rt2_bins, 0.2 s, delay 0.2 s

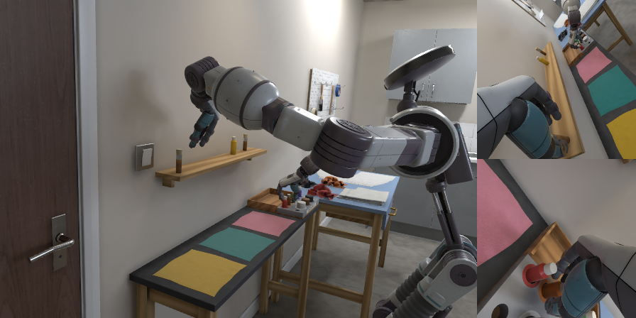R 635 -281 870, 2 -37 -93, 100 5 0, 36, tips 22 30 153, 30 86 155, 6 86 155. L 706 518 1256, 36 6 -93, -17 99 0, 38, tips 21 -28 154, 30 -87 155, 6 -87 155. Base. Camera 51 1520 1437, 44 -88 -19, -89 -46 6

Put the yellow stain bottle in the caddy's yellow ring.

0 128 128 135 128 128 128 177 128 128 128 128 128 128 128 128 128 128 128 128 128 128 128 173 128 128 128 128 128 128 128 128 128 128 128 128
